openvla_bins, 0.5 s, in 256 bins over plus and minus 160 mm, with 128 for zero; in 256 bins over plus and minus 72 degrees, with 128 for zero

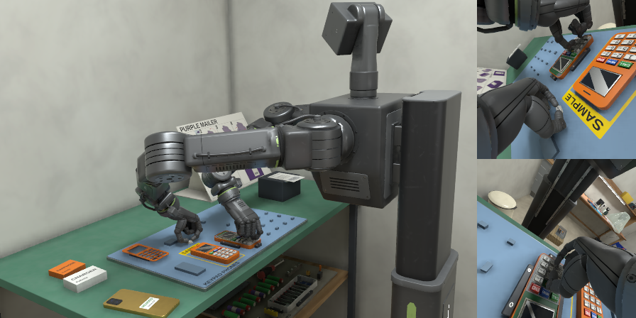R 28 221 1320, 5 96 26, 74 14 -66, 5, tips 15 26 91, 16 51 92, 6 36 58, -8 35 52, -18 34 47. L -137 233 1346, 4 97 23, -74 18 -65, 2, tips 14 -28 91, 15 -50 92, 5 -36 59, -9 -34 53, -18 -33 48. Base. Camera 545, -3 -97 -23

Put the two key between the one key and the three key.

135 110 150 122 146 174 31 128 126 128 127 131 128 128 128 130 128 128 130 128 128 129 128 126 127 128 128 128 0 128 128 128 128 128 128 128 128 128 128 128 128 128 128 128 128 128 128
